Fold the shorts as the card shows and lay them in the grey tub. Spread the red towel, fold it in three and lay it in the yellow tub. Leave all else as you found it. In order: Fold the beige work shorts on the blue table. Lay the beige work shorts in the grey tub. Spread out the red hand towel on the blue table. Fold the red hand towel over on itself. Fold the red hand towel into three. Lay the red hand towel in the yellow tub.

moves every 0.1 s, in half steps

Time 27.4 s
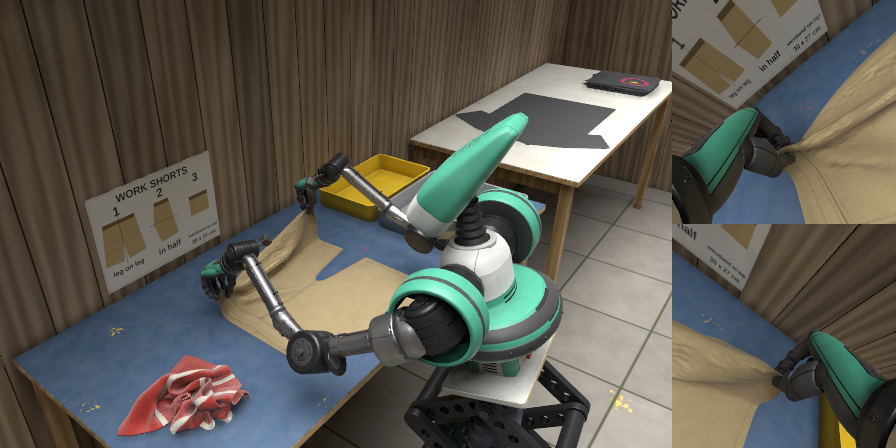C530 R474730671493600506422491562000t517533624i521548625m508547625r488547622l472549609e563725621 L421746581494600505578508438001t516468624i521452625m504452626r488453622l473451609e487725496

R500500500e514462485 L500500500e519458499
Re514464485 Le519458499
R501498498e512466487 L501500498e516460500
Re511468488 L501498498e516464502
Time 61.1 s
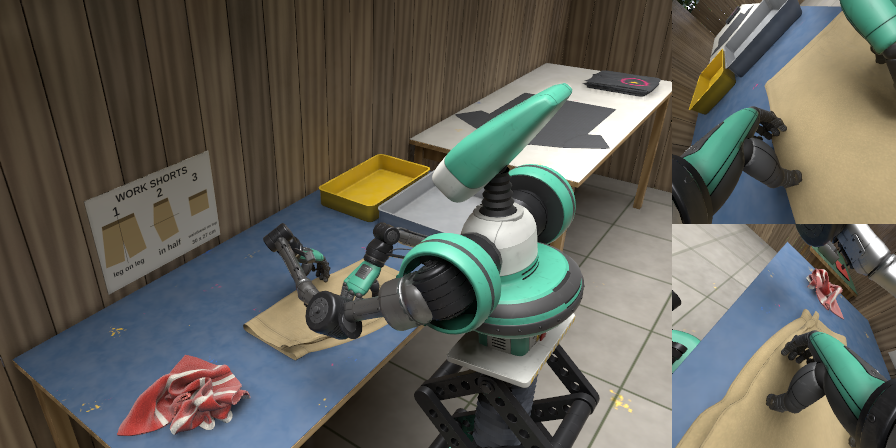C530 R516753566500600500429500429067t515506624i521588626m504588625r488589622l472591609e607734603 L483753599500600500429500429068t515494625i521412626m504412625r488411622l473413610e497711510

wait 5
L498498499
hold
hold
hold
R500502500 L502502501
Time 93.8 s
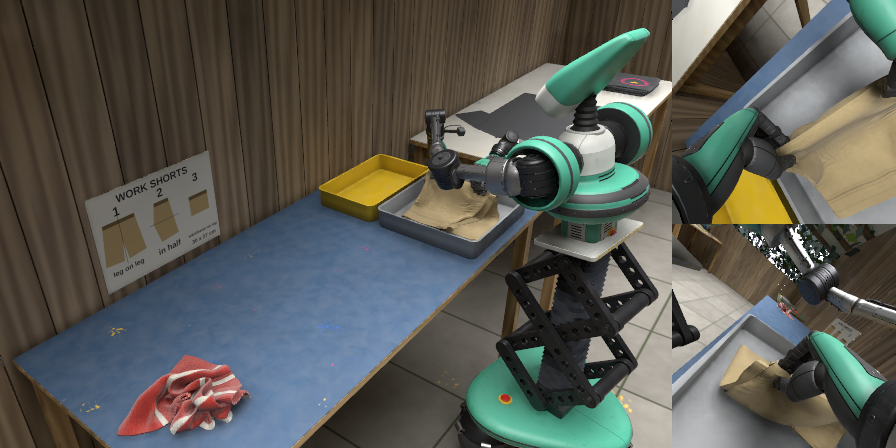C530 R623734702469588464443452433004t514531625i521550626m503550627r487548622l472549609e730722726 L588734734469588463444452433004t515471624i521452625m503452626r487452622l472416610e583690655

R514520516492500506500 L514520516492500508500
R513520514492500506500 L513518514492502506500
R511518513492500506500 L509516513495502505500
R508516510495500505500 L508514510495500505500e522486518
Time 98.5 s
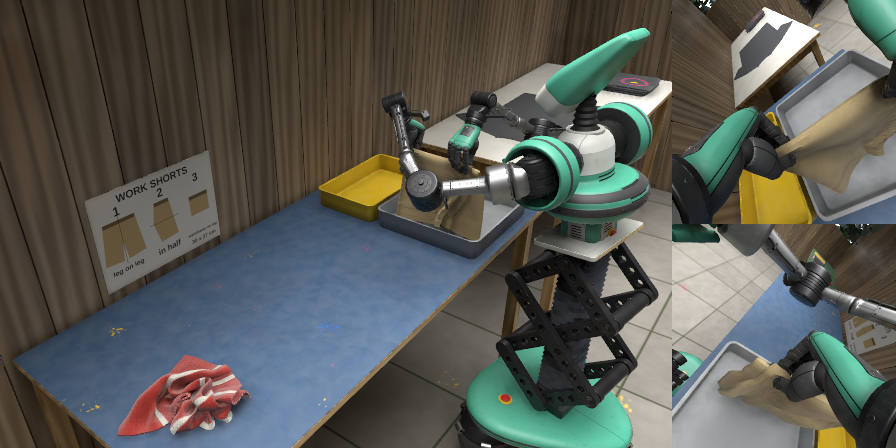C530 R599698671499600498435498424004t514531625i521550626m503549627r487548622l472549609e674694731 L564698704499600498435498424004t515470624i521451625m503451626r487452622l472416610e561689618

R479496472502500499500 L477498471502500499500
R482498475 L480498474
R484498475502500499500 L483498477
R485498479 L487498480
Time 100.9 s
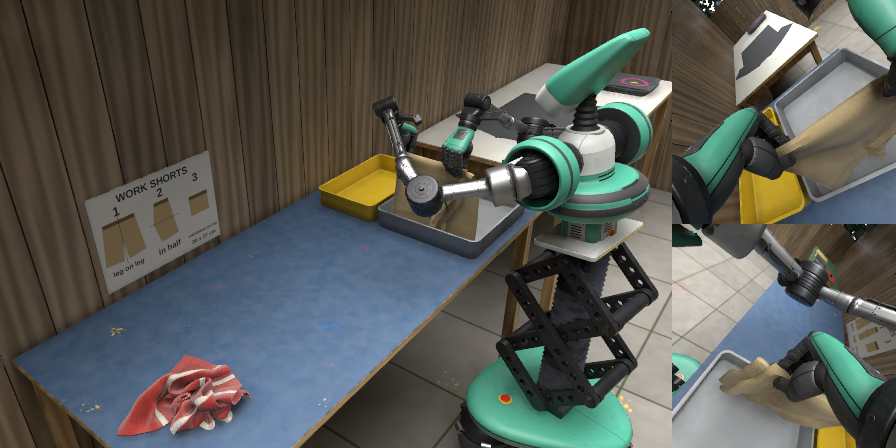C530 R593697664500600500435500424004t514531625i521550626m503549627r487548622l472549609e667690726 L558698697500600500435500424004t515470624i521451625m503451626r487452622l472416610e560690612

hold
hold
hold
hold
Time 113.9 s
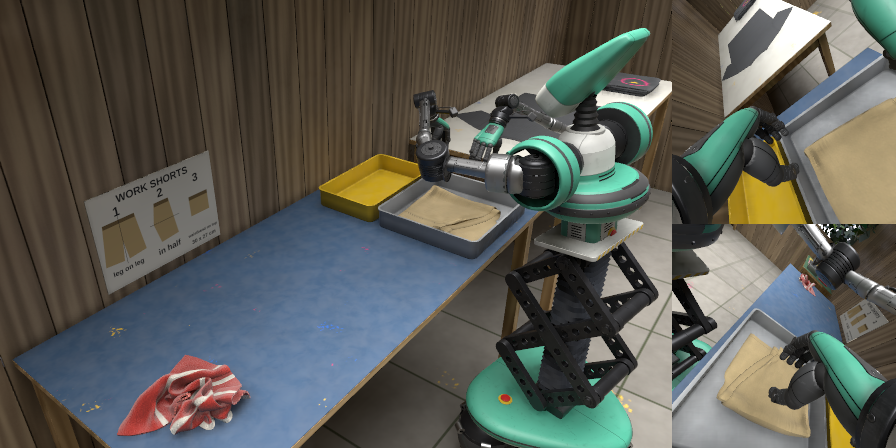C530 R625710704493600492436490424047t515516625i521578625m504578625r487579621l473580610e715701741 L590710737494599492436489424047t515484624i521422626m504422625r488422622l472420609e571678644

R502500501501504498500 L492498492502496501500
R505500505502510499500 L484498483502490499500
R504500507502512499500 L477500477503486497500
R504500507501514496500 L473502476504486499500
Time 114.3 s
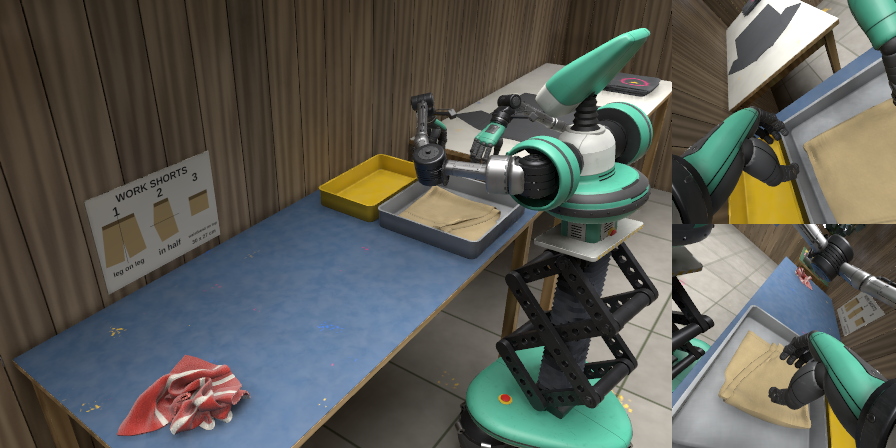C530 R626710706494600494430492429047t515516625i521578625m504578625r487579621l473580610e717701741 L586710733495600493441492419047t515484624i521422626m504422625r488422622l472420609e568679639

R503500511503516497500 L470502473504484499500
R502502515503518497500 L468500471505482497500
R502502517503520497500 L466502470505480497500
R499504520503522497500 L464502470503480497500
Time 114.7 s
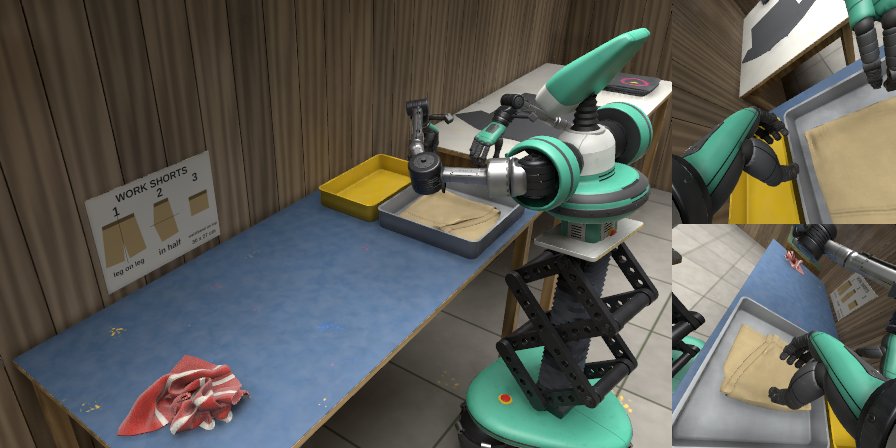C530 R626710709496600497421495439047t515516625i521578625m504578625r487579621l473580610e720700742 L579710727497600496453495412047t515484624i521422626m504422625r488422622l472420609e563681630

R496504522503522497500 L466504470503478497500
R492504523503524497500 L466506470504478499500
R490504524503526497500 L468504471504476499500
R489506526501526496500 L470504471503476497500
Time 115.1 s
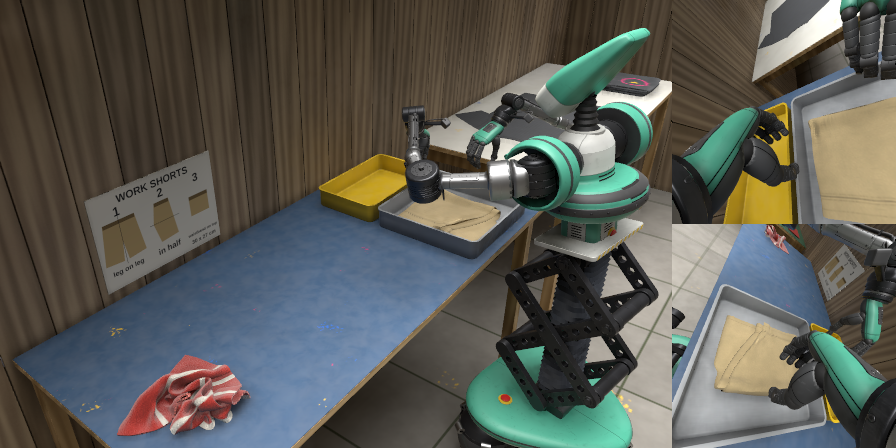C530 R625711714499600499411498455047t515516625i521578625m504578625r487579621l473580610e721699742 L572711721499600499469499405047t515484624i521422626m504422625r488422622l472420609e560682620

R487506527501526496500 L472506474502476499500
R484506529502528499500 L475508477502476499500
R480508528502528499500 L478508482502476499500
R478508527502528499500 L481508485502476501500
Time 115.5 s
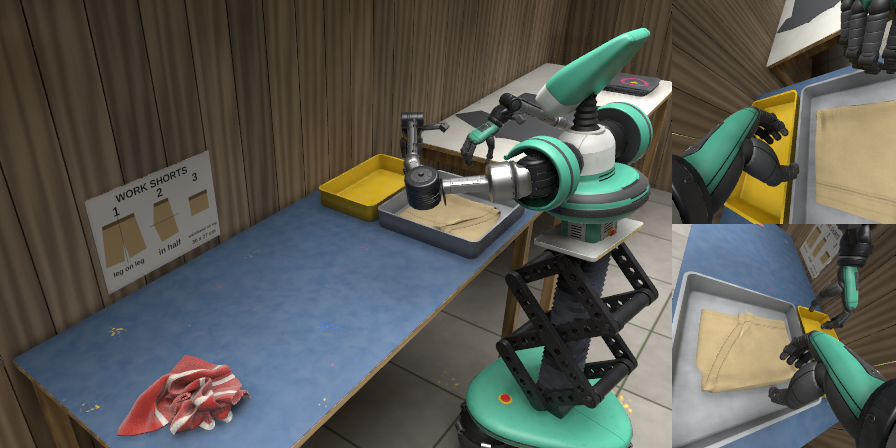C530 R621713721501600500403500474047t515516625i521578625m504578625r487579621l473580610e720698742 L567713717500600501487501401047t515484624i521422626m504422625r488422622l472420609e559683612

R476508527502530501500 L485510488500474500500
R474510528500530500500 L485512488500474500500
R470514534500530500500 L486512490500476500500
R466516536502528501500 L486514492500478500500
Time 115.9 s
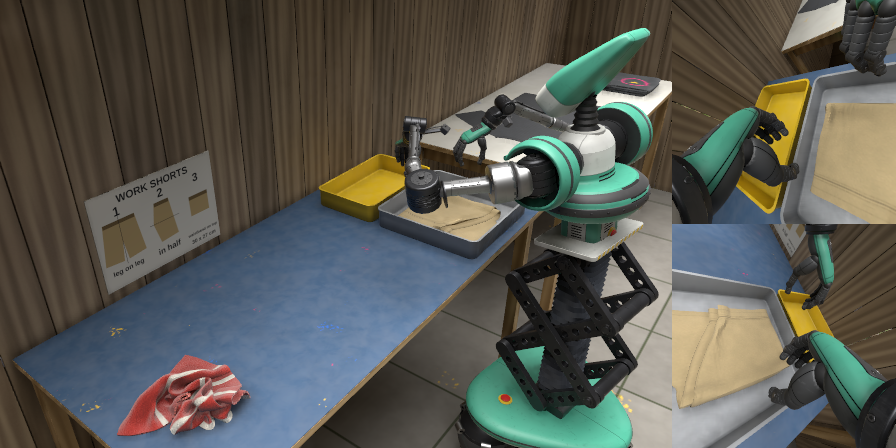C530 R615716728501600500400501497047t515516625i521578625m504578625r487579621l473580610e717699742 L564716714500600501506501400047t515484624i521422626m504422625r488422622l472420609e559684607

R463516538502528501500 L485516494500478500500
R463516538500528500500 L487516494500478500500
R463516540499528502500 L489518495500478500500
R462518542501528502500 L489518495500480500500
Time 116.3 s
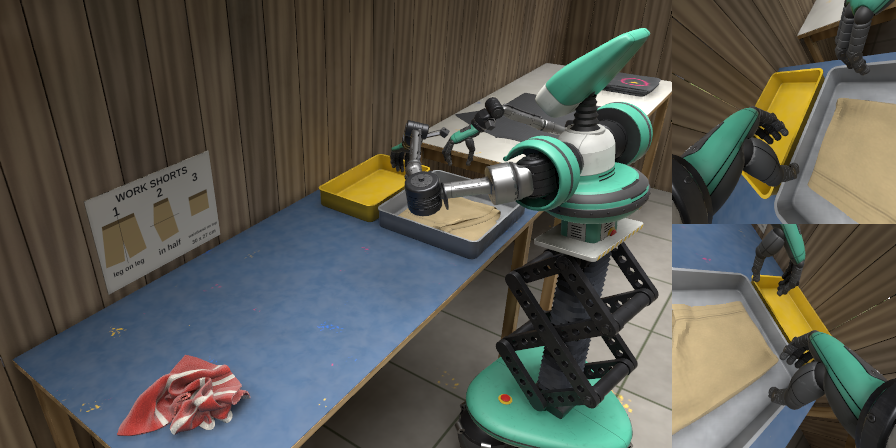C530 R606720736500600500402500518047t515516625i521578625m504578625r487579621l473580610e711700742 L561720713500600501522501402047t515484624i521422626m504422625r488422622l472420609e559685606

R461518539502526501500e469498498 L490518497500482500500
R461518539502524501500 L492518500500482500500
R461518537500524500500 L492518500500482500500
R464516536500522500500 L494516500500484500500
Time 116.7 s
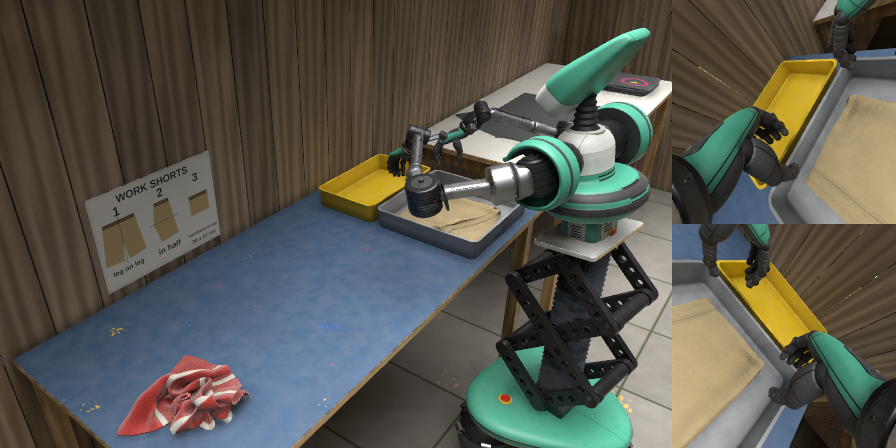C530 R598724744501600499407501536047t515516625i521578625m504578625r487579621l473580610e703700741 L559724713500600501535501406047t515484624i521422626m504422625r488422622l472420609e559686605

R465516532502520501500 L496516501500486500500e499498502
R467516531502520501500 L496514501500486500500
R470512527501518502500 L496512501500488500500
R473510524501514502500 L498512501500490500500
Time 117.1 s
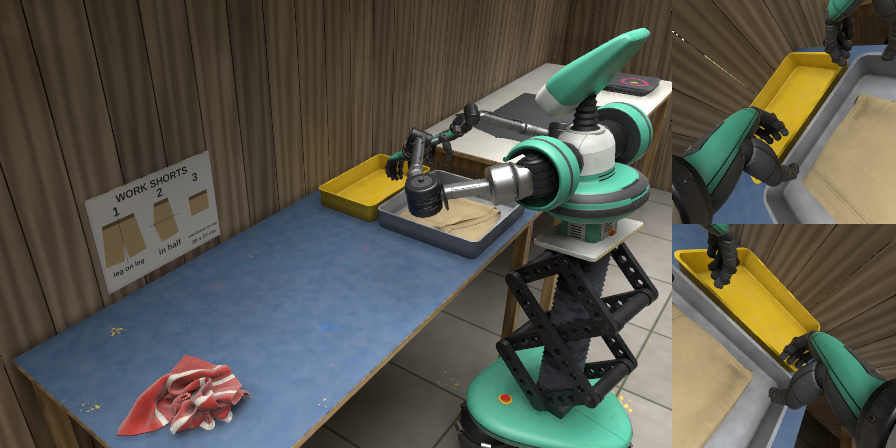C530 R591727751500600500412500548047t515516625i521578625m504578625r487579621l473580610e696700739 L558727713500600501544500410047t515484624i521422626m504422625r488422622l472420609e559686606

R478510521500512500500 L498510501500490500500
R481508516500510500500 L499508502500492500500
R489504510 L499504502
R497500503502502501500
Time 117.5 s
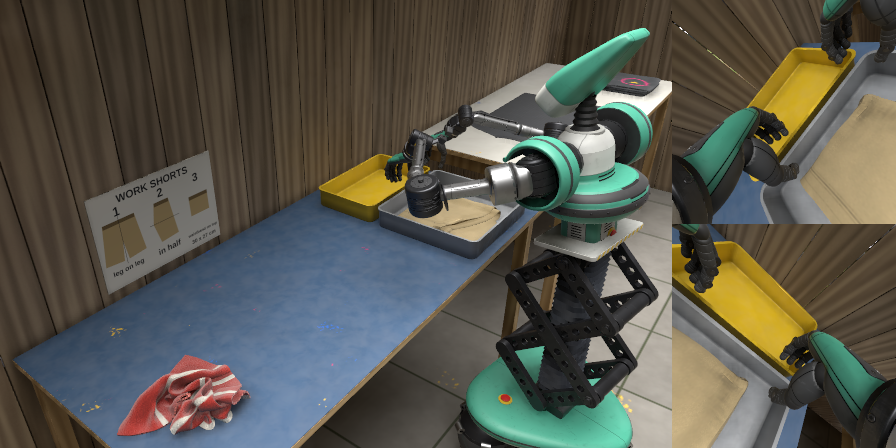C530 R588728754500600500415500553047t515516625i521578625m504578625r487579621l473580610e692700738 L558728714500600501548501412047t515484624i521422626m504422625r488422622l472420609e559687607

hold
hold
hold
B499505503
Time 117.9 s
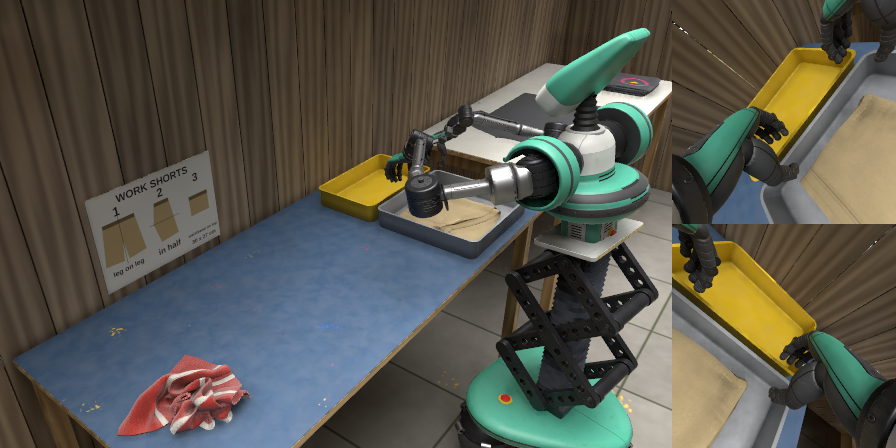C530 R588728754500600500415500553047t515516625i521578625m504578625r487579621l473580610e692700738 L558728714500600501548501412047t515484624i521422626m504422625r488422622l472420609e559687607

B496514508
B493525514
B491534518
B489541522
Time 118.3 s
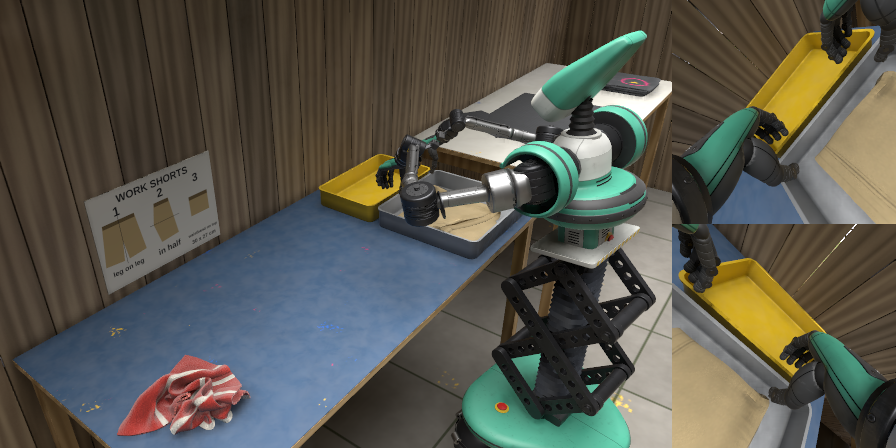C530 R575728739500600500413500549047t515516625i521578625m504578625r487579621l473580610e682700730 L547728698500600501552500415047t515484624i521422626m504422625r488422622l472420609e555687595

B487546525
B486548527
B487548528
B487546527
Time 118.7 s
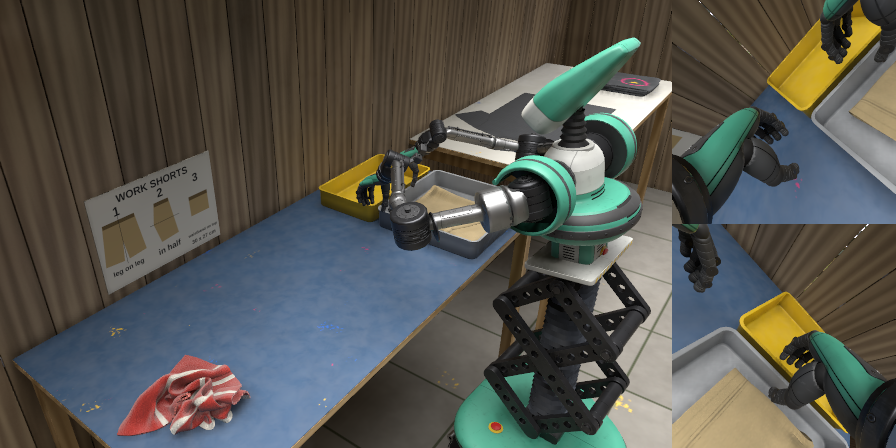C530 R555728712500600500409500542047t515516625i521578625m504578625r487579621l473580610e663700712 L530728669500600501559501419047t515484624i521422626m504422625r488422622l472420609e546687567

B488543524
B490537520
B493528516
B495519511
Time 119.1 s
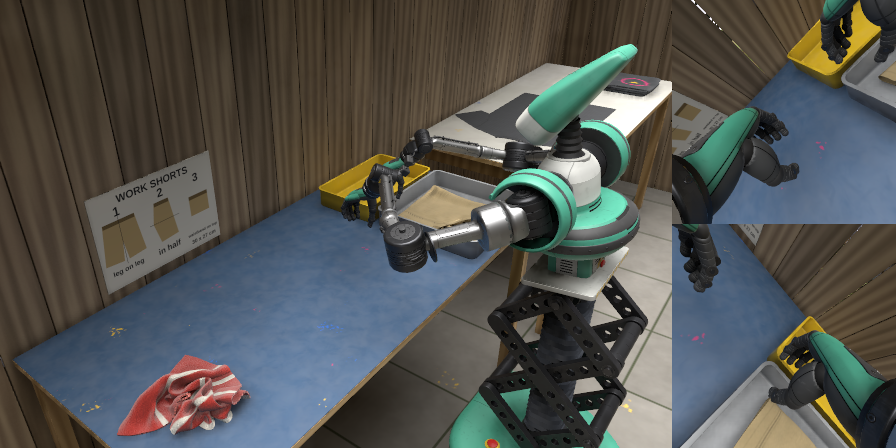C530 R542728692500600501407500537047t515516625i521578625m504578625r487579621l473580610e648700697 L519728647500600501563501423047t515484624i521422626m504422625r488422622l472420609e541687544

B497509505
B499503501
B500504500
B501509500
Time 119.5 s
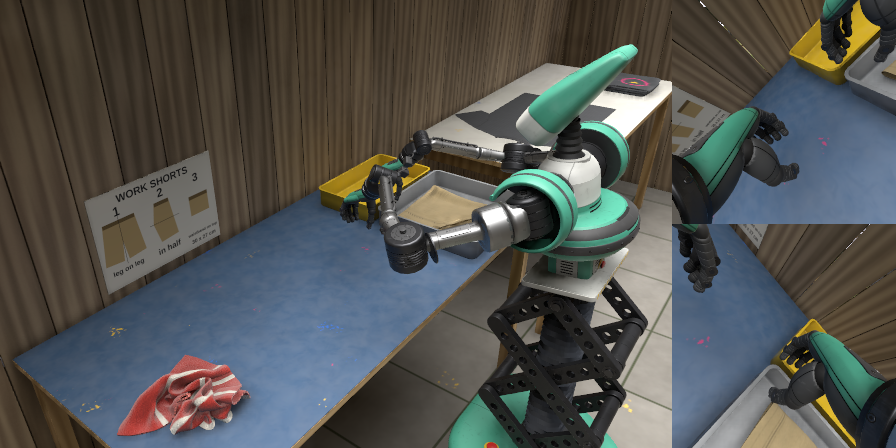C530 R541728690500600500407500537047t515516625i521578625m504578625r487579621l473580610e646700694 L519728646500600500563501423047t515484624i521422626m504422625r488422622l472420609e540687541

R497500495 B500515500
B500519500
B500524500
B500527500
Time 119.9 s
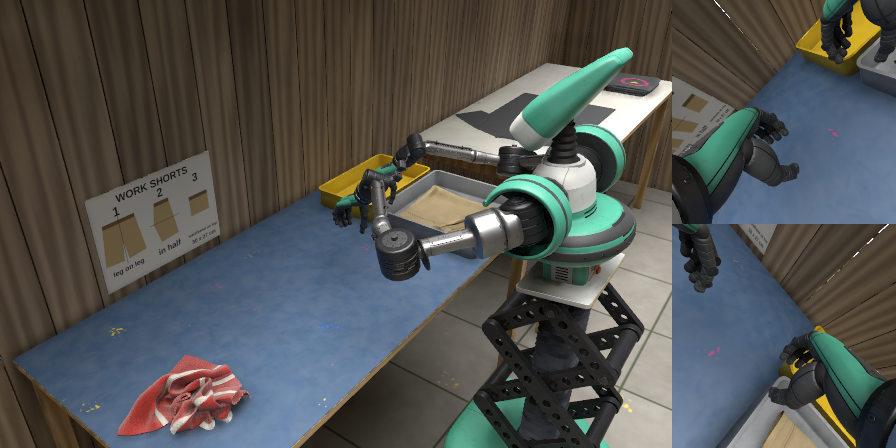C530 R535728683500600500407500536047t515516625i521578625m504578625r487579621l473580610e641700688 L513728638500600501564501423047t515484624i521422626m504422625r488422622l472420609e535687535

L500500500 B500531499
B500534499
B500538500
B500542500
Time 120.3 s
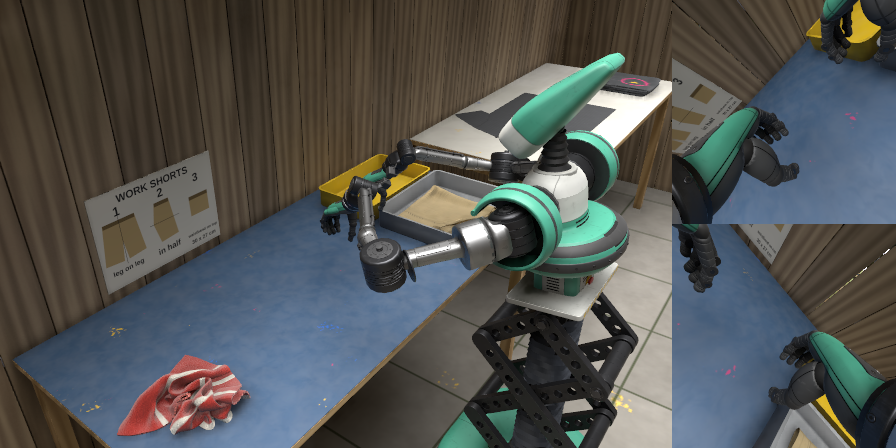C530 R525728671500600500407500536047t515516625i521578625m504578625r487579621l473580610e632700677 L503728626500600501563501423047t515484624i521422626m504422625r488422622l472420609e526687523

B500546500
B500549500
B500551500
B500554500
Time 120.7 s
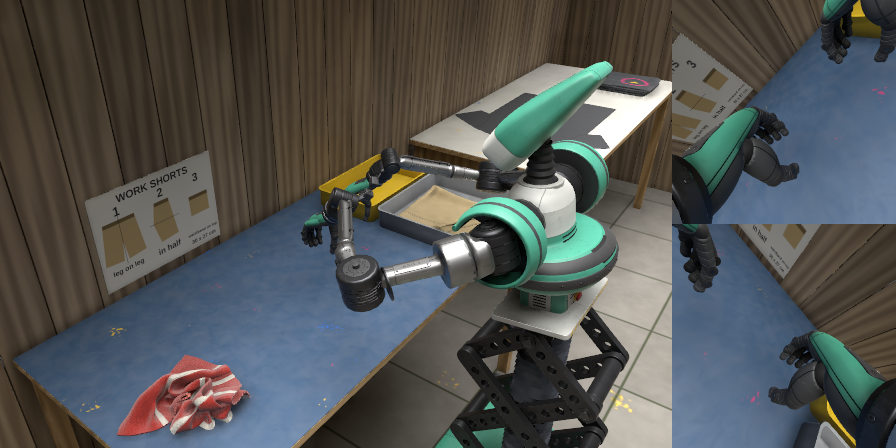C530 R512728654500600500407500537047t515516625i521578625m504578625r487579621l473580610e619700660 L490728609500600501563501423047t515484624i521422626m504422625r488422622l472420609e513687507

B500556500
B500559500
B500561500
B500562500
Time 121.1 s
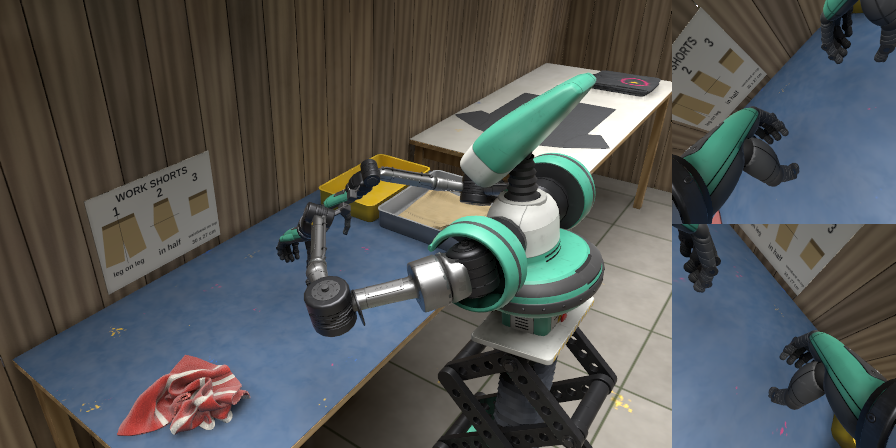C530 R496728634500600500407500537047t515516625i521578625m504578625r487579621l473580610e603700641 L474728589500600501563501423047t515484624i521422626m504422625r488422622l472420609e497687487

B500563499
B500565499
B500566500
B500566500
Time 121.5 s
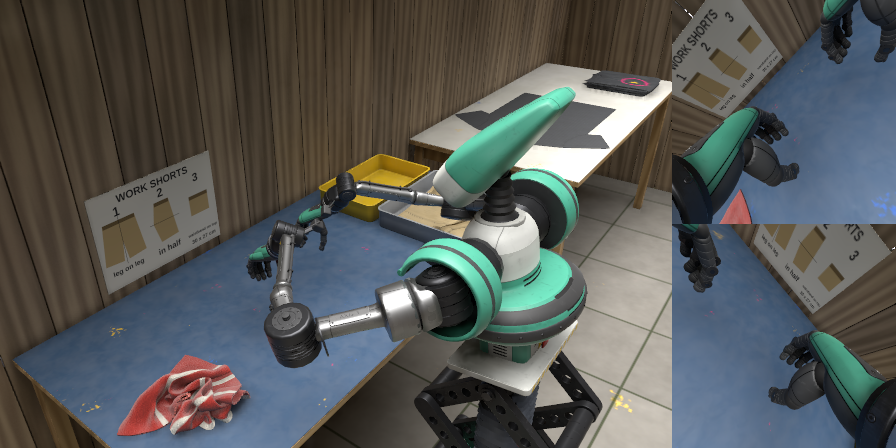C530 R478728612500600500407500537047t515516625i521578625m504578625r487579621l473580610e586700619 L456728567500600501563501423047t515484624i521422626m504422625r488422622l472420609e479687466

B500566500
B500566500
B500565500
B500565499
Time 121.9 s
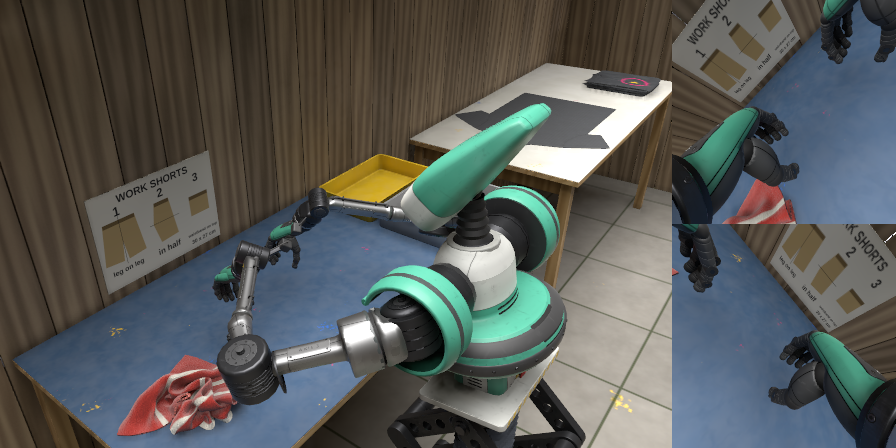C530 R460728590500600500407500537047t515516625i521578625m504578625r487579621l473580610e568700597 L438728545500600501563501423047t515484624i521422626m504422625r488422622l472420609e462687444

B500564500
B500563500
B500561500
B500559499
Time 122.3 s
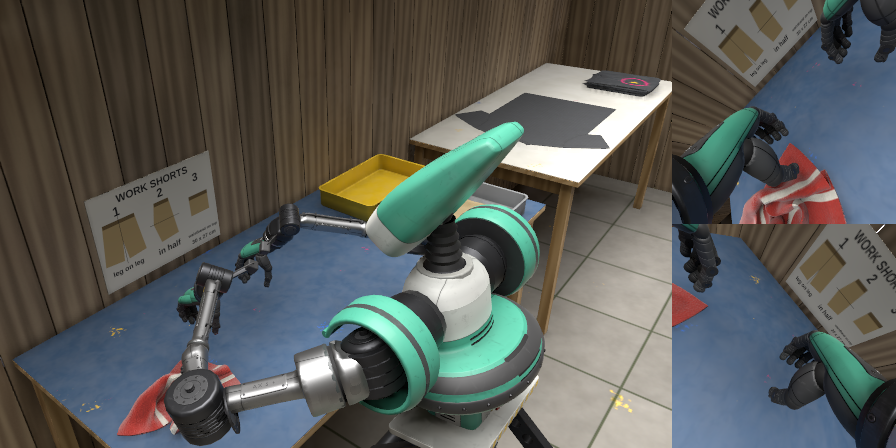C530 R443728569500600501407500537047t515516625i521578625m504578625r487579621l473580610e551700575 L421728524500600501563501423047t515484624i521422626m504422625r488422622l472420609e444687422

B500557500
B500554500
B500552500
B500549500
